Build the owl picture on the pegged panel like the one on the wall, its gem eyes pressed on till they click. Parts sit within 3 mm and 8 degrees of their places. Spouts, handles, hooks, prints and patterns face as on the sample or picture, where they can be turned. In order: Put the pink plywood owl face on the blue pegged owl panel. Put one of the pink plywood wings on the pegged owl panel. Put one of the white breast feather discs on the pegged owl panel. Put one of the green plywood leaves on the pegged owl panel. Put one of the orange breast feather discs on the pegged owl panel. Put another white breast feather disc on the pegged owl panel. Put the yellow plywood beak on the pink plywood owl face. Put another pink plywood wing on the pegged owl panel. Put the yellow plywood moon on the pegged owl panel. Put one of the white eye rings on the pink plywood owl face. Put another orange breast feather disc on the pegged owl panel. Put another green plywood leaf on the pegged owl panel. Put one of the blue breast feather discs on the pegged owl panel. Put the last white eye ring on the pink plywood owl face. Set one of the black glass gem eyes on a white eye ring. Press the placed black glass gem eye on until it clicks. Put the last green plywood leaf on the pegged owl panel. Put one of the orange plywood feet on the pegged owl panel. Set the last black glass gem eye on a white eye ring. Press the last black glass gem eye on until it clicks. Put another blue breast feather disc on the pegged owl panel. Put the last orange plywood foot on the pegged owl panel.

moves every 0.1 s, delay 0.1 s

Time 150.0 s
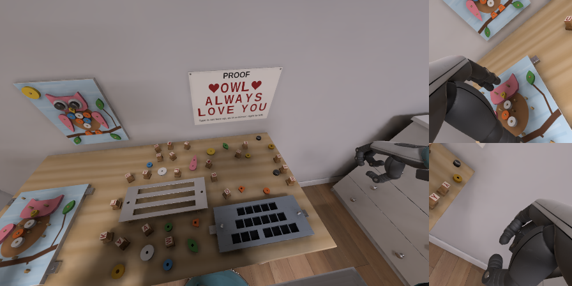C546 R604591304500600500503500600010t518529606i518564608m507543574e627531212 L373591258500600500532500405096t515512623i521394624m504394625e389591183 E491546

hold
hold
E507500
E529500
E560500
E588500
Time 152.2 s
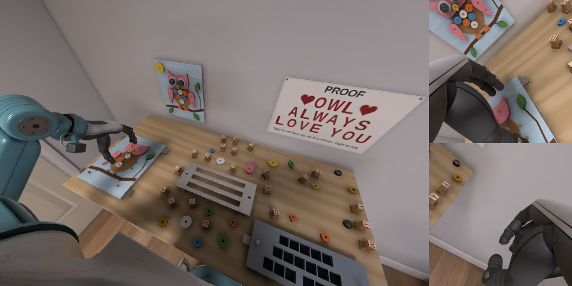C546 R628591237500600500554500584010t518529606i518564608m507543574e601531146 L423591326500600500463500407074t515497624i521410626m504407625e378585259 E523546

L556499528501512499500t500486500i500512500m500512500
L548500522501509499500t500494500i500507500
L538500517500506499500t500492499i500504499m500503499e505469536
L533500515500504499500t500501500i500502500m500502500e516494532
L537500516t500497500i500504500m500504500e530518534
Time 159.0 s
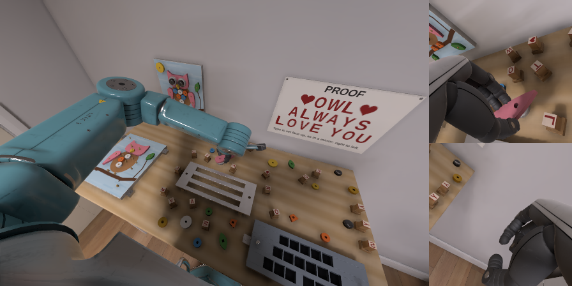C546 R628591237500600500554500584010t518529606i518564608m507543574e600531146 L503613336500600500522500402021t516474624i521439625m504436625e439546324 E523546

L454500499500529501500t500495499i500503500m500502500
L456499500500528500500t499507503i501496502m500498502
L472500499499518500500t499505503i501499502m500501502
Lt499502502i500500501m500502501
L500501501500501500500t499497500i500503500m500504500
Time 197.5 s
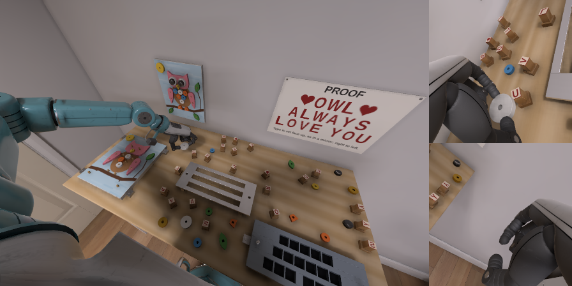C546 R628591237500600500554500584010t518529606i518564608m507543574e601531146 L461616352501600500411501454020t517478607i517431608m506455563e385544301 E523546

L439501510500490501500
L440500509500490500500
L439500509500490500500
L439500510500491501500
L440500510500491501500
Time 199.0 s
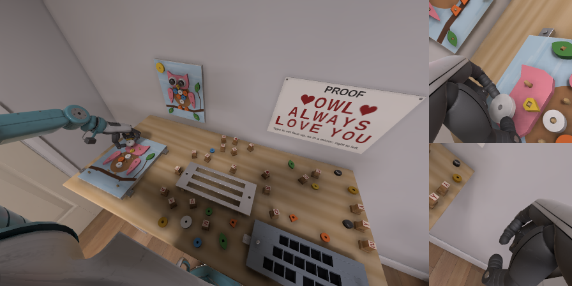C546 R628591237500600500554500584010t518529606i518564608m507543574e601531146 L399622361500600500431500428020t517478607i517431608m506455563e372545281 E523546

hold
L501500500
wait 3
L500501500
L500503499
L500504499
L500503500
L500503500
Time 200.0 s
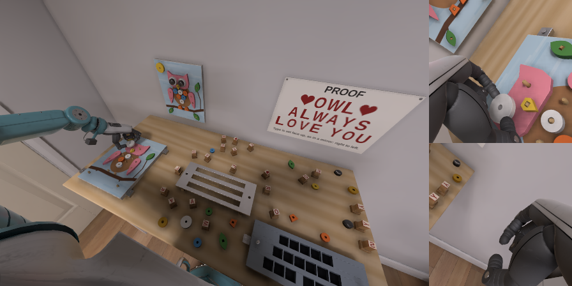C546 R628591237500600500554500584010t518529606i518564608m507543574e601531146 L400623361500600500431500428020t517478607i517431608m506455563e372545282 E523546

L500504500
L500506500
L500507500
L500507500
L500506500
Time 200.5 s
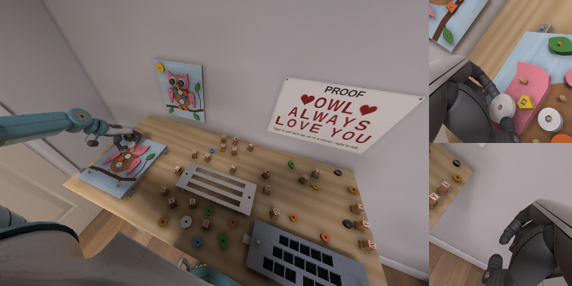C546 R628591237500600500554500584010t518529606i518564608m507543574e601531146 L399625361500600500431500428020t517478607i517431608m506455563e372545282 E523546

hold
hold
hold
Lt500497499i501504499
L500499500t500500499i500501500
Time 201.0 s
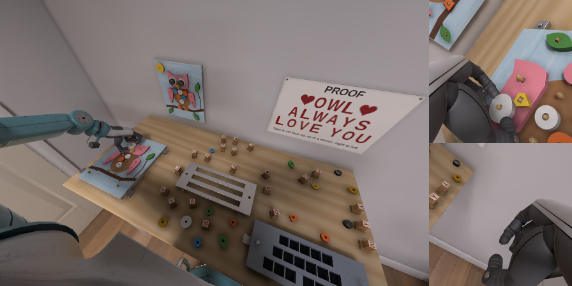C546 R628591237500600500554500584010t518529606i518564608m507543574e601531146 L399627361500600500431500428020t517478607i517431608m506455563e373545283 E523546

L500498500t500501500i500499500
L500495500t500502500i500498500
L500489500t500503500i500498499
L503483499t500503500i500497500
L514479493499502500500t499503500
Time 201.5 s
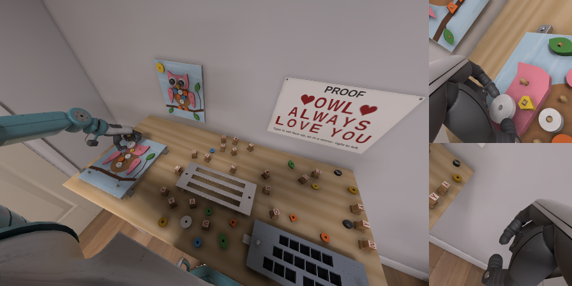C546 R628591237500600500554500584010t518529606i518564608m507543574e601531146 L400622361500600500431500428024t517481607i517428608m506455563e372545281 E523546

L528478486499504500500t499500500i499498500m500501505
L542485479500506500500m500502507
L552494474500508500500t500499500m500501509
L557499472500508500500
L558500472500508499500m500499504
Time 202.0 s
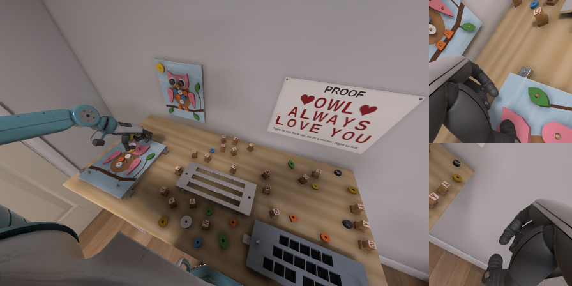C546 R628591237500600500554500584010t518529606i518564608m507543574e601531146 L419616351499600500424500435025t516481607i516426608m506457571e370543277 E523546

L558500472500508499500
L557501471499508499500m500500502
L557500472499508499500
L557500472500508500500
L557500472500508500500
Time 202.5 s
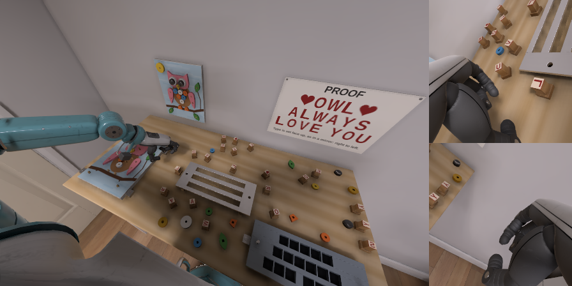C546 R628591237500600500554500584010t518529606i518564608m507543574e601531146 L450616336500600500416500447025t516481607i516426608m506457574e373545283 E523546

L557500472500508499500e522504533
L556499472500508499500
L556499472500508500500
L557500471499507500500
L557500472500507500500
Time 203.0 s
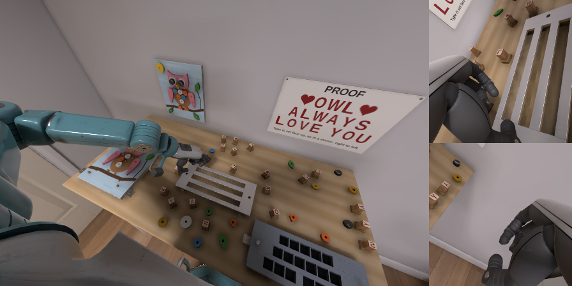C546 R628591237500600500554500584010t518529606i518564608m507543574e601531146 L480616321500600500409500460025t516481607i516426608m506457574e386548301 E523546

L557500472500508499500
L557500472500508499500
L557500472500508500500e560510526
L557499472500508500500e563507521
L557499472500508500500e563507515
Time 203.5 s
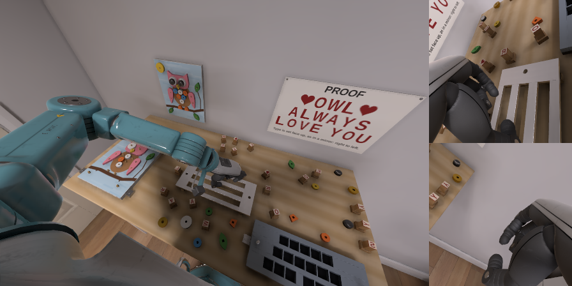C546 R628591237500600500554500584010t518529606i518564608m507543574e601531146 L510616306500600500404500473025t516481607i516426608m506457574e414555318 E523546

L557500472500508499500e563508508
L556500472500508499500e563507502
L556500471500508499500e562506497
L557500471500508499500e561504492
L557499472500508499500
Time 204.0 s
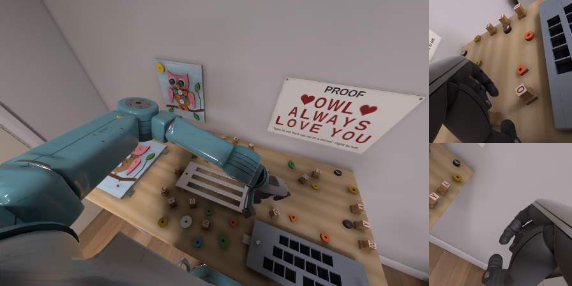C546 R628591237500600500554500584010t518529606i518564608m507543574e601531146 L540616291500600500401500487025t516481607i516426608m506457574e448558322 E523546

L557499472500508500500
L557499472500508499500
L556499472500508499500e549516470
L551501474500507499500e543523466
L539507480500506499500e532518471
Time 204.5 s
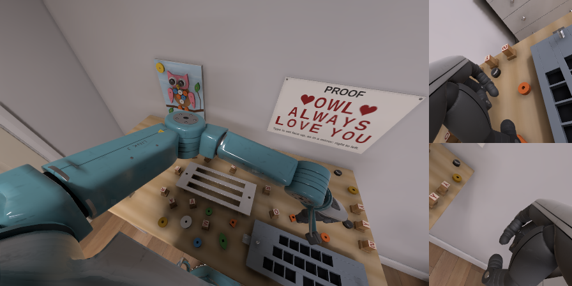C546 R628591237500600500554500584010t518529606i518564608m507543574e601531146 L570616276500600499400500502025t516481607i516426608m506457574e478561311 E523546

L526512488501504499500
L513512495
L504509499
L500505501
L500502501
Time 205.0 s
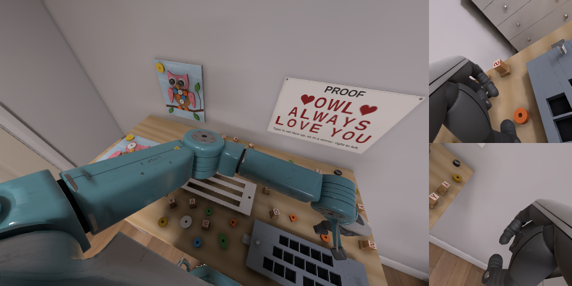C546 R628591237500600500554500584010t518529606i518564608m507543574e601531146 L580620271500600500400500506025t516481607i516426608m506457574e488566301 E523546

L500501500
hold
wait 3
L499500500
hold
hold
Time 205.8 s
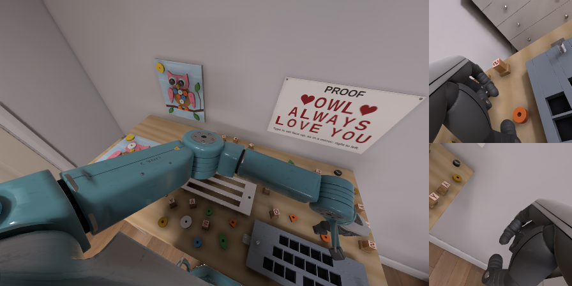C546 R628591237500600500554500584010t518529606i518564608m507543574e600531146 L580621271500600500400500506025t516481607i516426608m506457574e488567301 E523546

hold
L502507500t501495500i501505500
L503515499e501513492
L503523499e500521489
L502526499e499520489
L501520499
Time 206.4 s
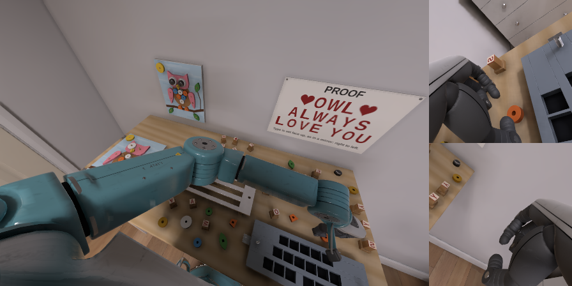C546 R628591237500600500554500584010t518529606i518564608m507543574e601531146 L580628271500600500400500506018t517476607i517430608m506457574e488574297 E523546

L500511499t500501499i500502499m500500499
L500505500t500501500i499500500m500499500
Lt500501499i500502499m500500499
Lt500497499i501504499m500500498
Lt500499500i500499500m500500501
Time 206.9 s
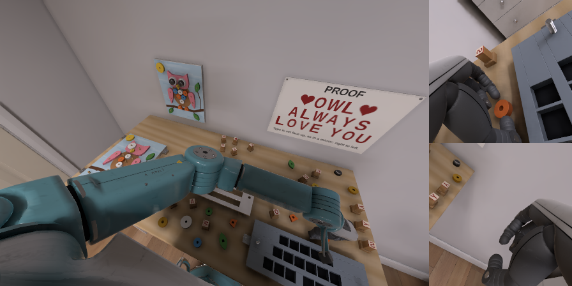C546 R628591237500600500554500584010t518529606i518564608m507543574e601531146 L581632271500600500400500506018t517477606i517431607m506456574e488575296 E523546

Lt500498501i500501501m500500501
Lt500496501i500504501
Li500504500
Lt501496500i501505500
Lt501497500i501505500
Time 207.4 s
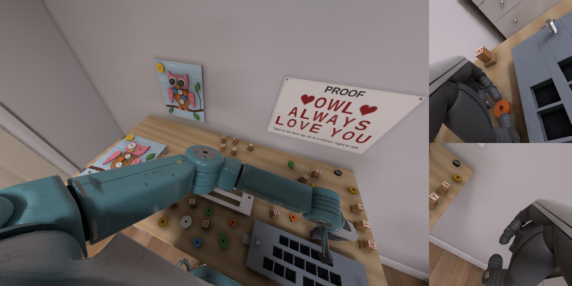C546 R628591237500600500554500584010t518529606i518564608m507543574e601531146 L581632271500600500400500506011t517472607i518436608m506457574e488575296 E523546

Lt500501500i500501500
Lt500499498i500502498m500500499
Lt500498498i500502498m500500497
Lt500496498i500504498
Lt500496499i501504499m500500497
Li501505499m500500497
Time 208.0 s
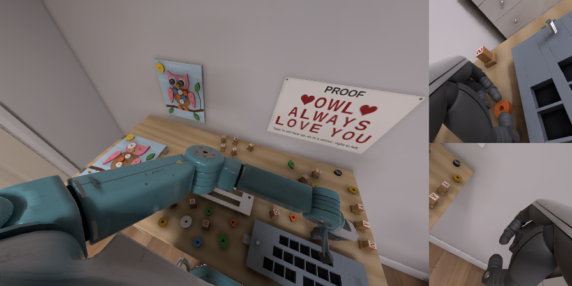C546 R628591237500600500554500584010t518529606i518564608m507543574e601531146 L581632271500600500400500506010t518471606i518437607m506456571e488575296 E523546

Lm500500497
Lt500496498i501506498m500500497
L500500500t500494497i501507497m500500497
L500496500m500500497
L500489500m500500497
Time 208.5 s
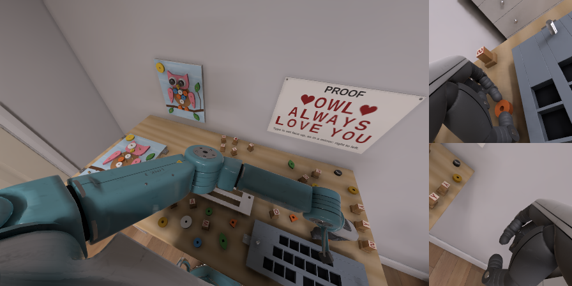C546 R628591237500600500554500584010t518529606i518564608m507543574e601531146 L581632271500600500400500506010t518471607i518437608m506456567e488575296 E523546

L500478500t500497498i501505498m500500497
L500471500t500498498i501504498m500499498
L500471500m500499500
L500476500
L500484500i500504498
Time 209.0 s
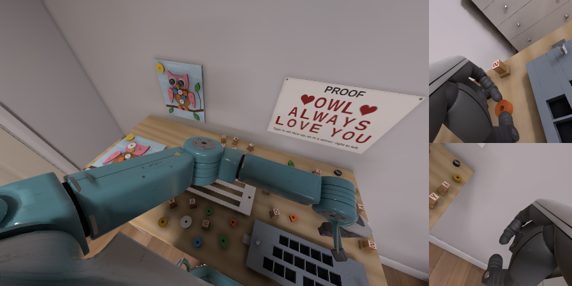C546 R628591237500600500554500584010t518529606i518564608m507543574e601531146 L581619271501600500400500506010t518471607i518437608m506455564e488570299 E523546

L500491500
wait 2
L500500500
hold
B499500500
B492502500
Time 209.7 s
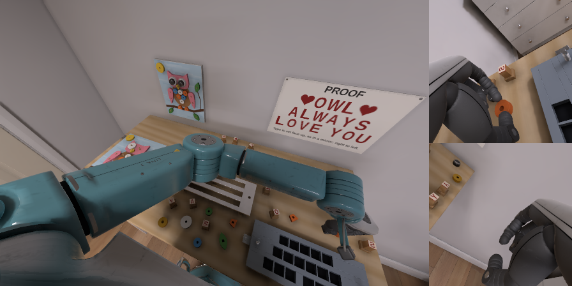C546 R628591237500600500554500584010t518529606i518564608m507543574e601531146 L581616271500600500400500506010t518471607i518437608m506455565e489568300 E523546

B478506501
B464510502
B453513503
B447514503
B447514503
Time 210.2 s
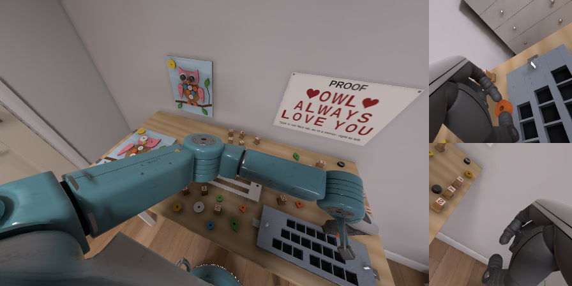C546 R628591237500600500554500584010t518529606i518564608m507543574e602531148 L581616271500600500400500506009t518470606i518438607m506455565e491568302 E523546

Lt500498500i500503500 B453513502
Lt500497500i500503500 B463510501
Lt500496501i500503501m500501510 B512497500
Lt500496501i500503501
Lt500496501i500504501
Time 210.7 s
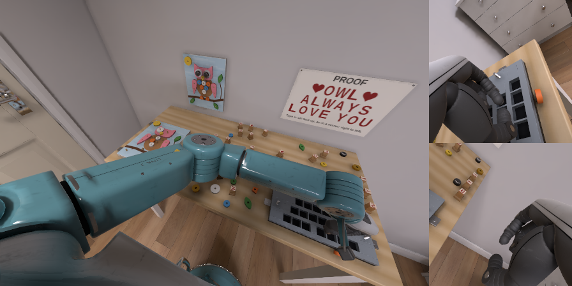C545 R629590237501600501555498584010t518529606i518564608m507543574e601531146 L582615272502600501400502507002t518466606i519443607m506457569e489569300 E523546

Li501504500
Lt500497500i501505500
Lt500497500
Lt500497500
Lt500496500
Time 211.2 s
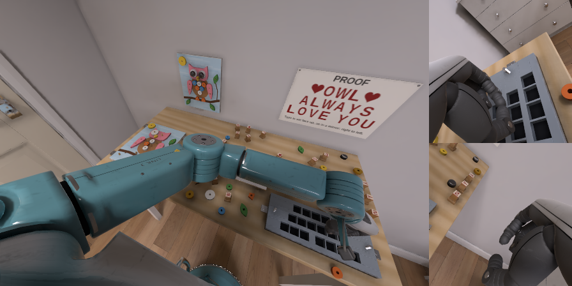C546 R628591236500600500554500584010t518529606i518564608m507543574e600531145 L580616271500600500400500506000t518462607i520448608m506456574e488568299 E523546

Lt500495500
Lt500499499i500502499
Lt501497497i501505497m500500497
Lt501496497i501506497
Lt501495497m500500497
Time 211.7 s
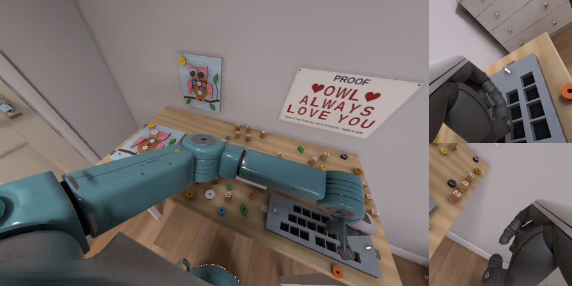C546 R628591237500600500554500584010t518529606i518564608m507543574e601531146 L581616271500600500400500506000t518460606i520449608m506456572e489568300 E523546

Lm500500497
Lt500496497i500503497m500500497
L500500498500501500500t500497498i500503498
L498500490500503500500t500502499i500495499m500500501
L496500480500505500500t500511501i499485501m500500502
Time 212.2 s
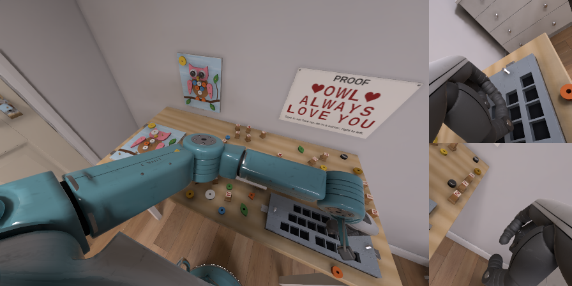C546 R628591237500600500554500584010t518529606i518564608m507543574e601531146 L581616271500600500400500507000t517460606i519449607m506456569e489568300 E523546

L495500467500509500500t499513499i498482500
L494502460500511500500t500513501i498485501m500500504
L494507465500510500500t500509502
L496512476500507500500t500504501
L498512488
